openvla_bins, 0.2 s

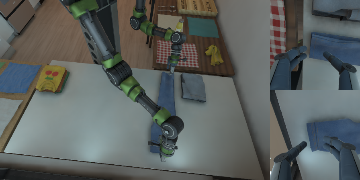R 141 312 708, -2 44 90, 9 -89 44, 44, tips 0 -31 145, 12 30 147, -12 30 147. L 255 -143 969, -4 52 85, -8 85 -52, 44, tips 0 31 145, 12 -30 147, -12 -30 147. Base. Camera 838, 3 -48 -88

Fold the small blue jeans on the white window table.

128 128 128 128 128 128 88 128 128 128 128 128 128 128 128 128 128 130 130 128 128 128 88 128 128 128 128 128 128 128 128 128 128 128 128
